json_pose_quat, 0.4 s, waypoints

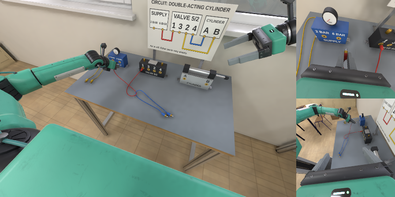R 590 -125 343, -5 82 -57, 100 4 -4, 110. L 697 455 74, 73 -8 -68, -11 -99 0, 12. Base. Camera 126 26 570, 58 20 -79, 33 -95 0
{"right": {"position": [0.590, -0.125, 0.343], "rotation": [0.347, -0.619, -0.632, -0.311], "gripper": 0.110}, "left": {"position": [0.697, 0.455, 0.074], "rotation": [0.021, 0.915, -0.051, 0.400], "gripper": 0.012}, "base": [0.000, 0.000, 0.000]}

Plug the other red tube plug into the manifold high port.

{"right": {"rotation": [0.347, -0.620, -0.632, -0.310]}, "left": {"position": [0.730, 0.484, 0.056], "rotation": [0.007, 0.916, -0.027, 0.400], "gripper": 0.000}}
